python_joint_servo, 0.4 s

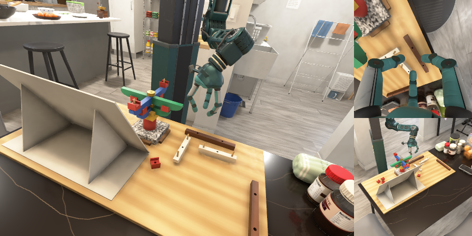R joints 41 -14 112 -39 -95 -95, 203 -195 144, 2 1 -100, 65 76 2, 43, tips 0 -29 152, 26 15 152, -25 15 153. Torso joints 831. Base. Camera 469 -698 444, -51 67 -54, 74 66 12
arm.servo_j([0.716, -0.240, 1.946, -0.682, -1.659, -1.656])
arm.gripper.move(0.043)
arm.move_thumb(0.000, -0.029, 0.152)
arm.move_index(0.026, 0.015, 0.152)
arm.move_middle(-0.025, 0.015, 0.153)
torso.move(0.831)
base.move(0.000, 0.000, 0.000)

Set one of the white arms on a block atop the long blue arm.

arm.servo_j([0.596, 0.026, 1.484, -0.693, -1.551, -1.492])
arm.gripper.move(0.042)
